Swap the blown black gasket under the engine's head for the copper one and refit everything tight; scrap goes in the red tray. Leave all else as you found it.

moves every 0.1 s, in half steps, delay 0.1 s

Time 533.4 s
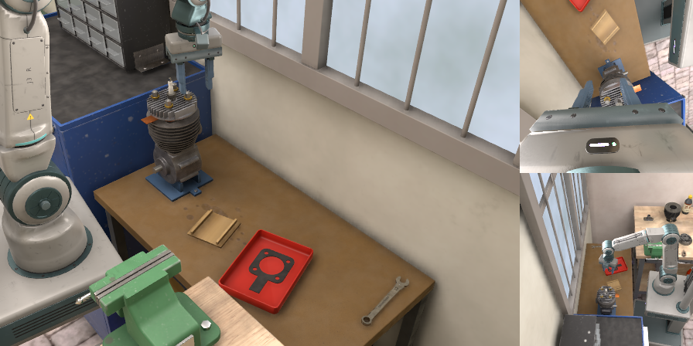C538 R468654519499600501407500463050e407571460

R587500426498518499500
R587502426500518500500
R587500426501518498500
R587500426501520498500
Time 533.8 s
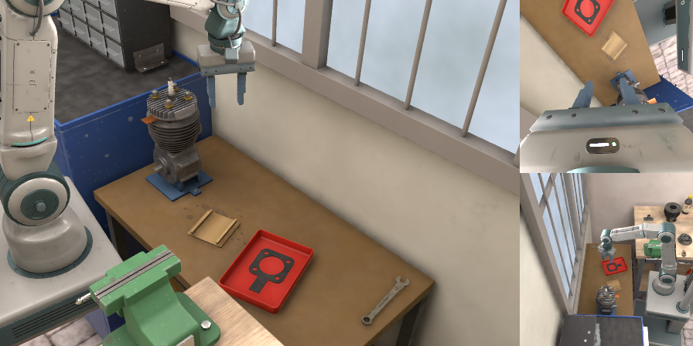C538 R485654504499600500403499476050e412571460

R587500426500520500500
R587502426500520500500
R588502427498518499500e555516496
R587500426498518499500
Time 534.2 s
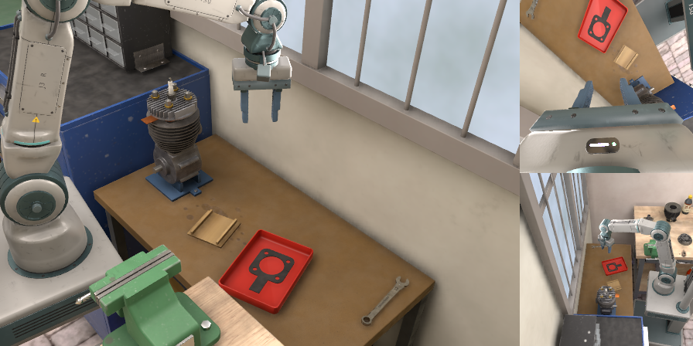C538 R503654489499600501401499490050e421574460

R587500425500520500500
R587500426501520498500
R587500426501518498500
R587502426498518499500
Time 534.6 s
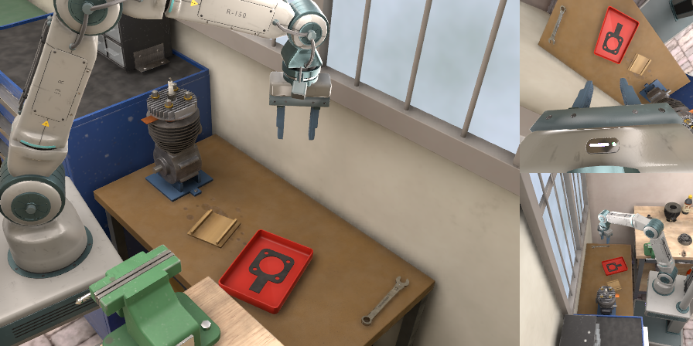C538 R521654474500600500400500503050e434578459

R587506425500520500500
R586510428500522500500
R587518426501522498500
R585530430500522500500
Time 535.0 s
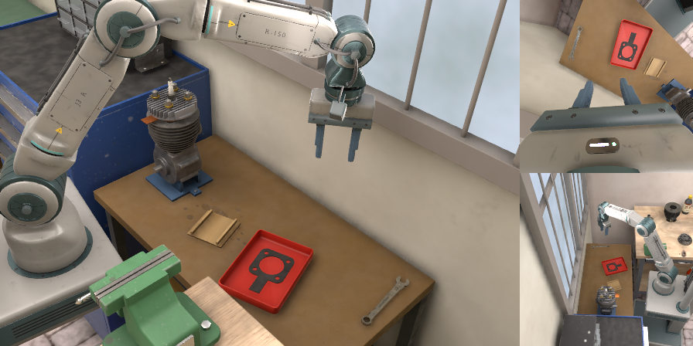C538 R538655458499600500402499518050e449586457

R580544432500524500500
R573558438498526499500
R568570447499526497500
R558584456501526498500
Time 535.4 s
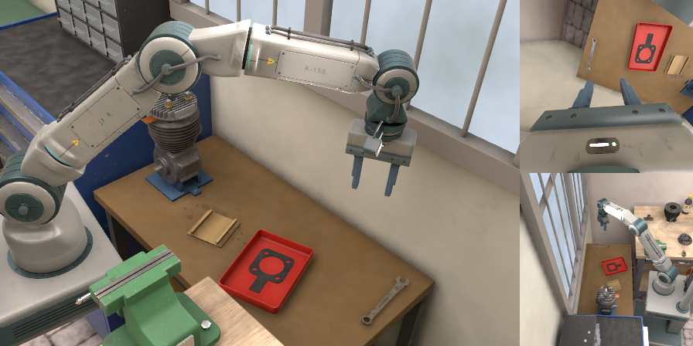C538 R554665445499600500406499535050e465600453

R549594463500526500500
R536602473500526500500
R528608483498524499500
R517610489499522497500
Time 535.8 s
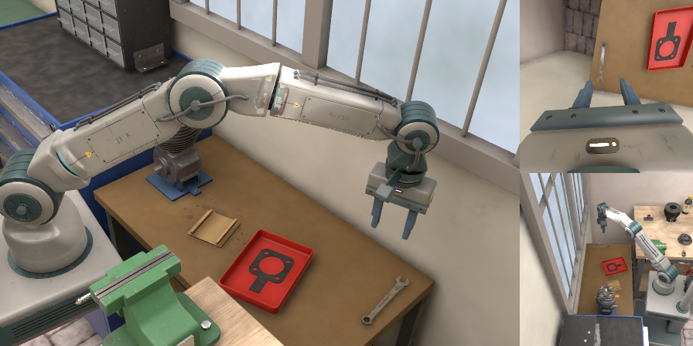C538 R563684438499600500414499551050e476614449

R512612496500520500500
R507612503500520500500e522544498
R510610506500520500500
R513596511501514498500
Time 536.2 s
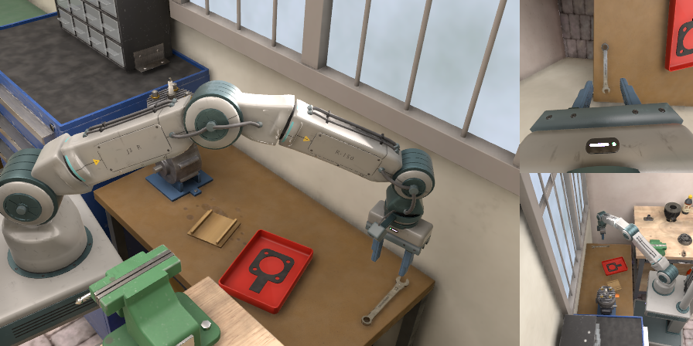C538 R566708438499600500422499563050e481624449

R516584515501508498500
R519570518
R518560515500502500500
R513540511
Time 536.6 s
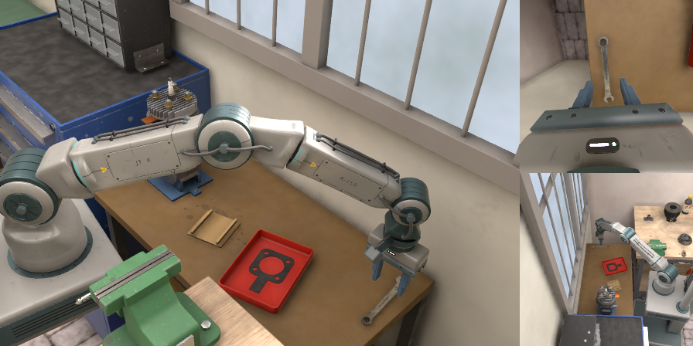C538 R569724441500600500426500567050e486636450

R509520505
R504504501
hold
hold
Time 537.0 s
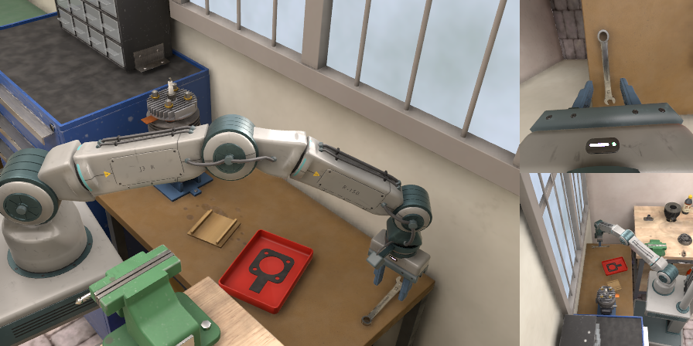C538 R570728442500600500426500567050e487642450

hold
R503510503500500500478
R504524506
R505534508
R505536508
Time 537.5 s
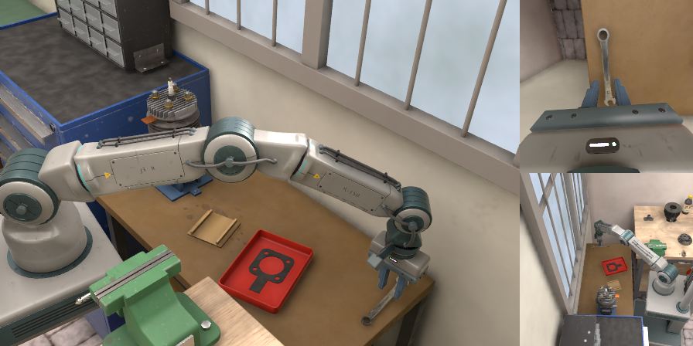C538 R571730442500600500426500567028e488644450

R504530506
R503524503
R502512501
hold
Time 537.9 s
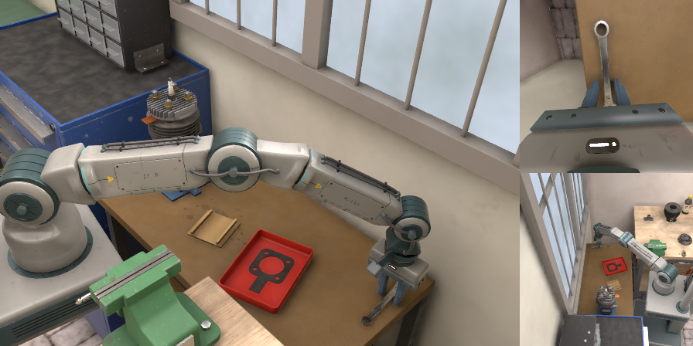C538 R572737444500600500426500567028e489649451

hold
R498500499500500500472
hold
R500500500
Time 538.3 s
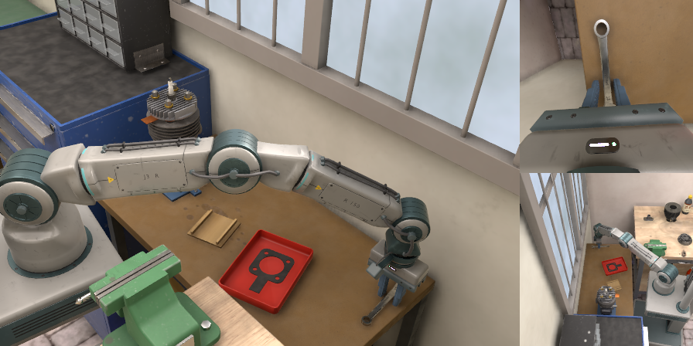C538 R572737443500600500426500567013e489650451

hold
hold
hold
R498484499
R497464497
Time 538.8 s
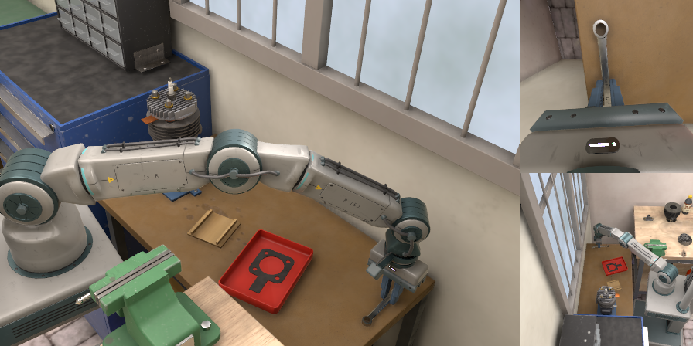C538 R572737443500600500426500567013e489650451

R490438492
R482424485
R478406481498498499500
R475394477500494500500
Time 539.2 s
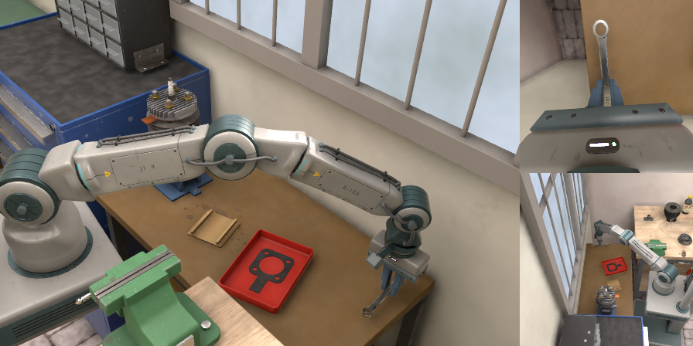C538 R571729442500600500426500567013e487640451

R479386481500486500500
R484384485500478500500
R485384494500472500500
R480386501499470502500
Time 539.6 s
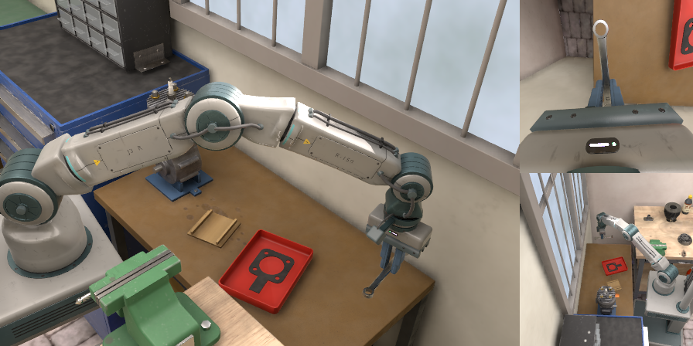C538 R566707438501600500422500562013e481624449

R472388511499470502500
R464392520500468500500
R451400532500466500500
R439410541500464500500
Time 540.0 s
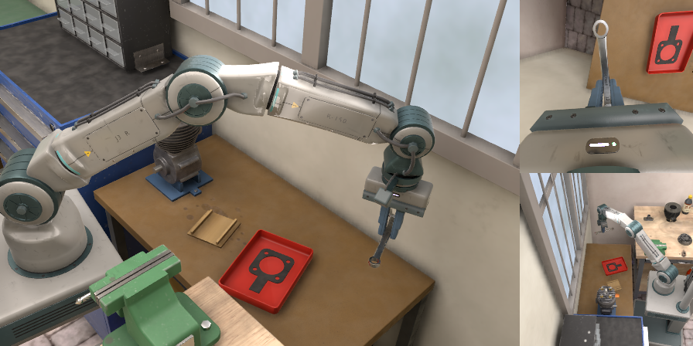C538 R561682440500600500409500542013e474611450

R430426552500464500500
R421438559500466500500
R416454566500468500500e421430514
R413466569499470502500
